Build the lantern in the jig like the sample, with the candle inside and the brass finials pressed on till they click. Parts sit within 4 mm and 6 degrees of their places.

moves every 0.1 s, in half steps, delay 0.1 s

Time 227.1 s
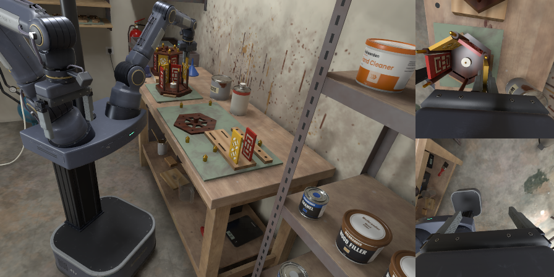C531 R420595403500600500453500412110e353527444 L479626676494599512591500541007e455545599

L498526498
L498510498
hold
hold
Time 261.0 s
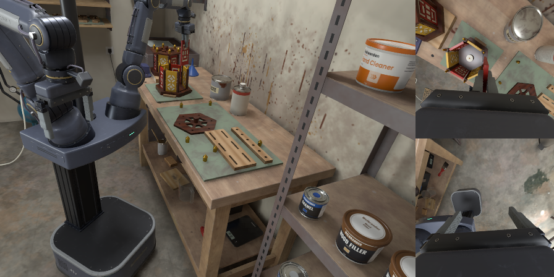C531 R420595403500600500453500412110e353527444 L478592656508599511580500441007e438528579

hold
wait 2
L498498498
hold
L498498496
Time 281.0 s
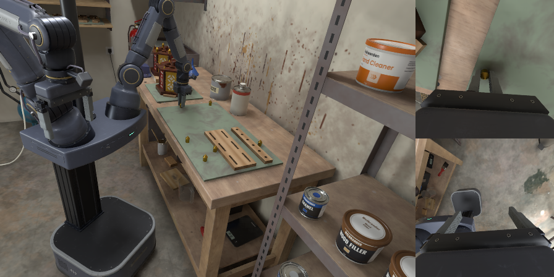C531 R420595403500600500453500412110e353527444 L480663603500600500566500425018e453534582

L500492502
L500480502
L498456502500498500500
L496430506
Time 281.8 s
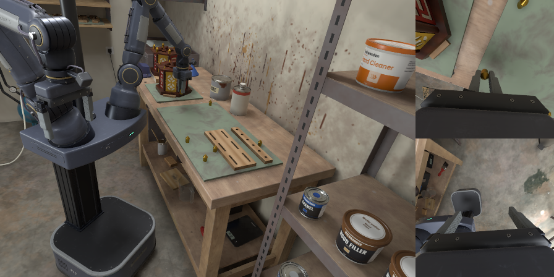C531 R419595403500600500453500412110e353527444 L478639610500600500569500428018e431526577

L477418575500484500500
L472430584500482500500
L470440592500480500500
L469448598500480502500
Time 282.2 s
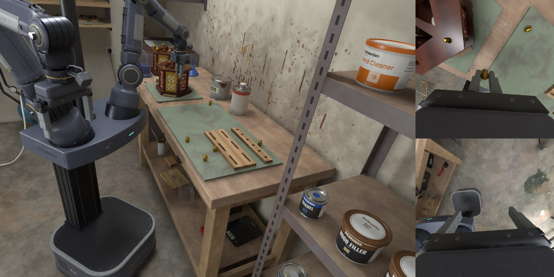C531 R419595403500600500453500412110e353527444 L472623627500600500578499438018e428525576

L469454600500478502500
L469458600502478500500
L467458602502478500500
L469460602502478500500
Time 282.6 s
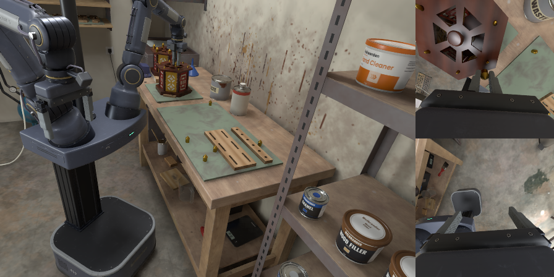C531 R419595403500600500453500412110e353527444 L466614648500600500587500451018e439528579

L467464604500478500500
L467470604500478500500
L465478608502478500500
L467490606502478500500
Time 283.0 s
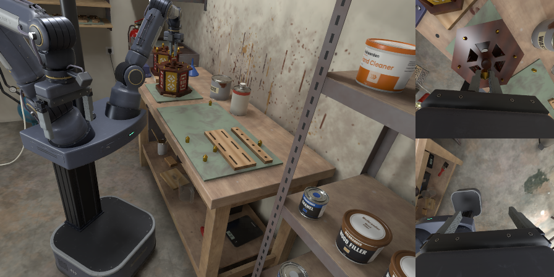C531 R420595403500600500453500412110e353527444 L459607670499600499594500466018e453540593

L470510594502482498500
L477532573502486498500
L485540545502490500500
L493534518
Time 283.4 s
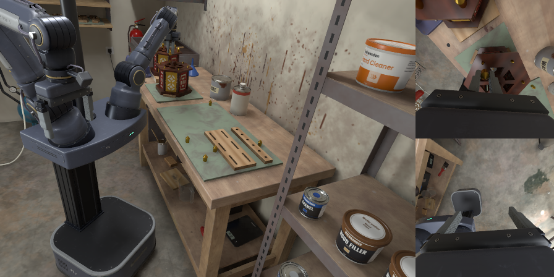C531 R419595403500600500453500412110e353527444 L454613686500600499597500477018e455553608

L498524504
hold
L498502498
hold
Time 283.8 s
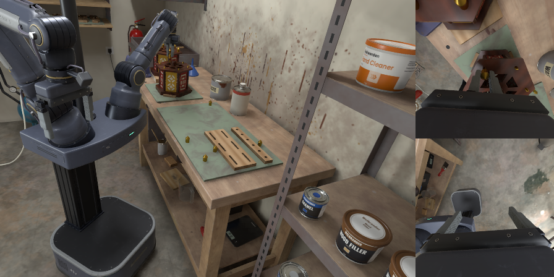C531 R420595403500600500453500412110e353527444 L453616687500600500597500477018e456554609

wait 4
L498498498
L498498496
hold
hold
hold
L498504500
L500510498
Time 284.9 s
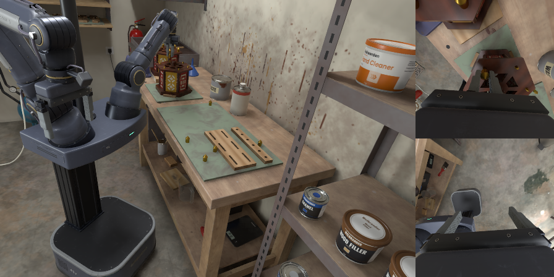C531 R420595403500600500453500412110e353527444 L453616686500600500597500477018e456553608

L500514498
L498516498
L498518498
L498516498500500498510
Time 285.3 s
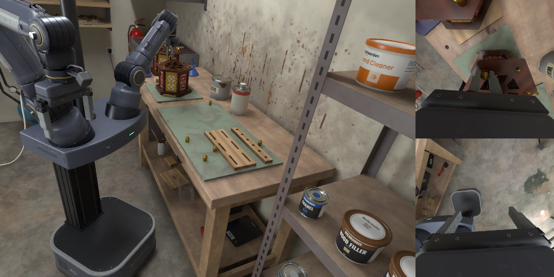C531 R420595403500600500453500412110e353527444 L453620686500600500597500477018e457554608

L498508498500500500508
L498502500500500500500
hold
L498496498
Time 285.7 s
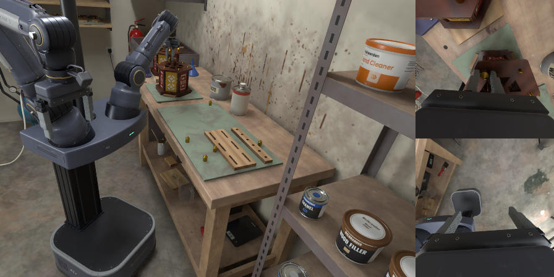C531 R420595403500600500453500412110e353527444 L453622686500600500597500477026e457554609

L498484498
L498472498
L498468498
L498468498
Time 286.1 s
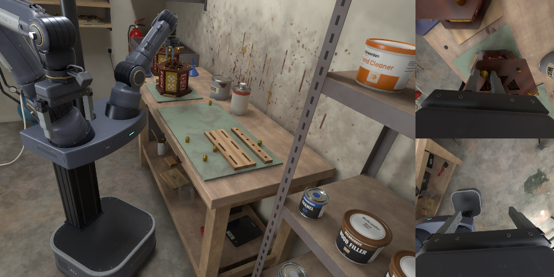C531 R420595403500600500453500412110e353527444 L453618686500600500597500477026e456553608

L498480498
L498492500
hold
L500498498500500500474
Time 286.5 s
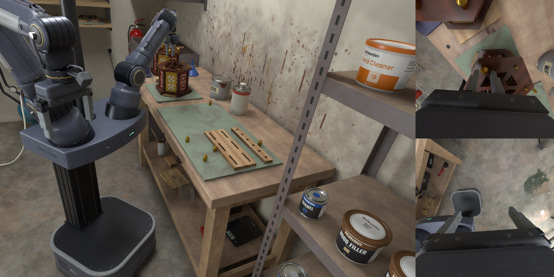C531 R419595403500600500453500412110e353527444 L453615686500600500597500477026e455553608

L498498498
L498498498
hold
hold
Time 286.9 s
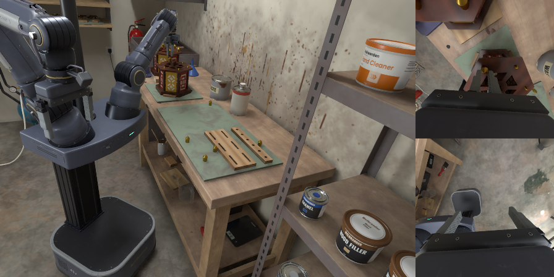C531 R419595403500600500453500412110e353527444 L453615686500600500597500477001e455553608

hold
L498500498
L498508498
L500516500
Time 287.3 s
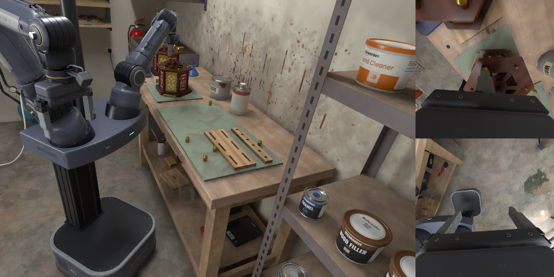C531 R419595403500600500453500412110e353527444 L453616686500600500597500477000e456553608

L500524500
L498534498
L500542498
L500546500
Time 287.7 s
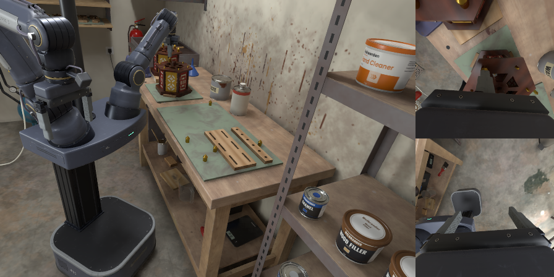C531 R419595403500600500453500412110e353527444 L453617686500600502597500477000e456553608

L502548500
hold
hold
L502518500
L502492500
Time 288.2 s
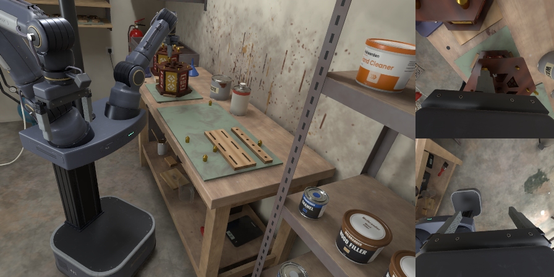C531 R419595402500600500453500412110e353527444 L453617686500600502597500477000e456553608

L502476500
L502462494
L516456477500506500500
L535456460500512500540
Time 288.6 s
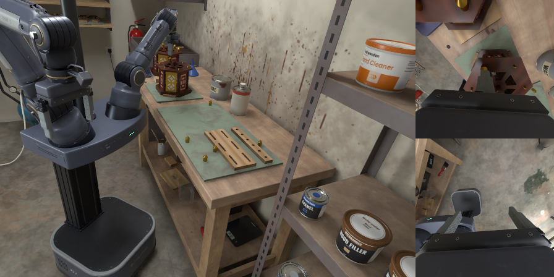C531 R420595403500600500453500412110e353527444 L454612686500600500597500477000e455551607

L558472442500518500540
L571492428500520500540
L577508421500524500540
L577518421500524500540
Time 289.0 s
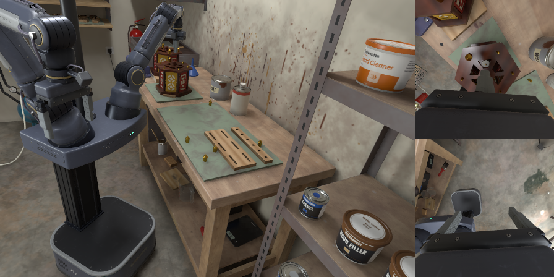C531 R420595403500600500453500412110e353527444 L467608673500600500593500464007e456542594

L575526421500524500527
L575530423498524500500
L575532425498524500500
L575536425500524500500
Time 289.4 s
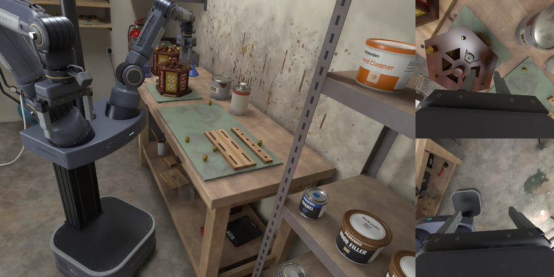C531 R420595403500600500453500412110e353527444 L483613657500600500585500448042e455537586

L575538425500524498500
L573540425500524498500
L571542427500524500500
L573544427500524500500
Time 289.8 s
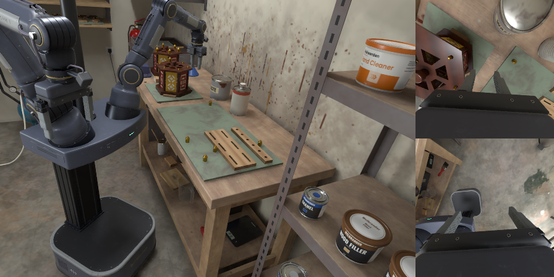C531 R420595403500600500453500412110e353527444 L500622642500600500575500434042e457536582

L573550429500522500500
L566556434500522500500
L560566440498520500500
L550576447498516498500
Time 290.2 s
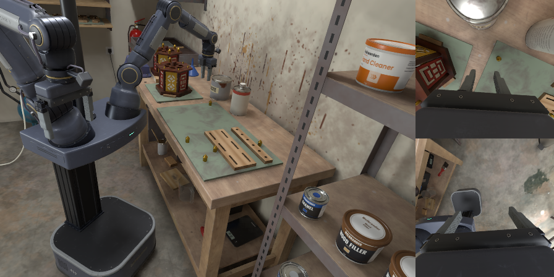C531 R420595403500600500453500412110e353527444 L515633627499600500563501422042e465539580

L534584464500512498500
L517582481
L505562492500502500500
L500538498
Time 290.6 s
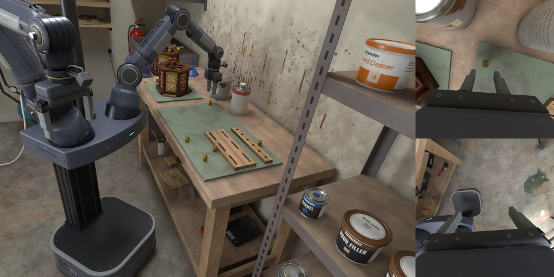C531 R420595403500600500453500412110e353527444 L522650620500600500557500418042e474546580

L498516500
L496506500
hold
hold
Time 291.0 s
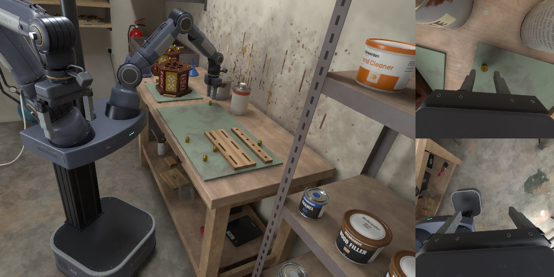C531 R420595403500600500453500412110e353527444 L522654620500600500557500418042e475547580

hold
hold
hold
L498498502
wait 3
L498506500
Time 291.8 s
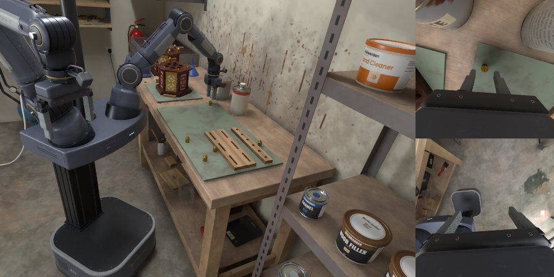C531 R420595403500600500453500412110e353527444 L522654620500600500557500418042e475547580

L498516502
L500530502
L500538500
L498534500
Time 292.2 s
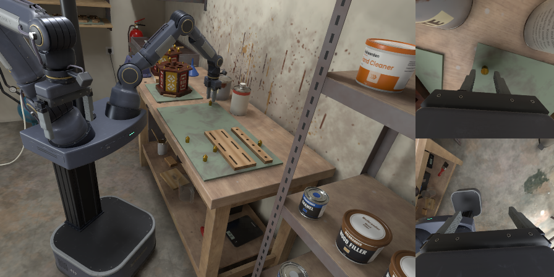C531 R420595403500600500453500412110e353527444 L522660621500600500557500418042e478550581

L498522500
L498510500
hold
hold
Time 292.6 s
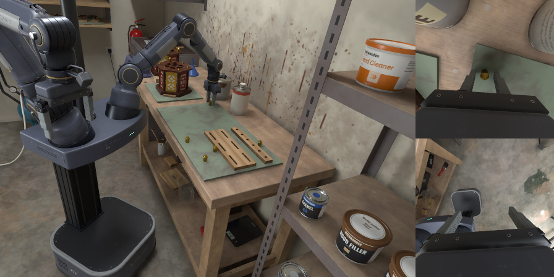C531 R420595403500600500453500412110e353527444 L522663621500600500557500418042e479552582

L498498500500500500460
L498498500500500500460
L498498500500500500460
L498498500500500498468
hold
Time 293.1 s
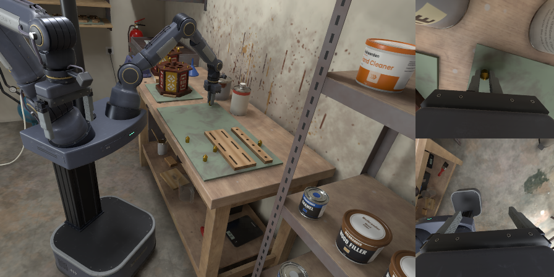C531 R420595403500600500453500412110e353527444 L522663621500600500557500418018e479552582

hold
L498496500
L496486500
L496472502
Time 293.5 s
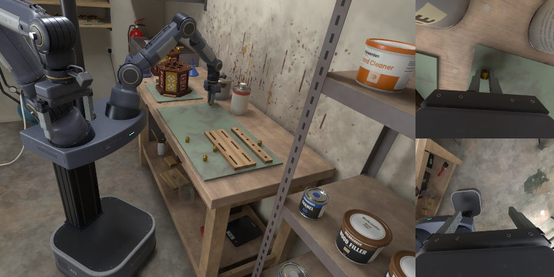C531 R420595403500600500453500412110e353527444 L522662621500600500557500418018e478551582

L491448509500498500500
L483428519500494500500
L472416536500490500500
L461416552500486500500
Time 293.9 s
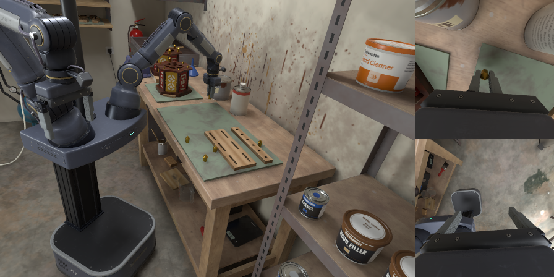C531 R420595403500600500453500412110e353527444 L519649625500600500560500420018e472545581

L454424561500484500500
L450430567500482500500
L445434571500480500500
L445436573500480500500
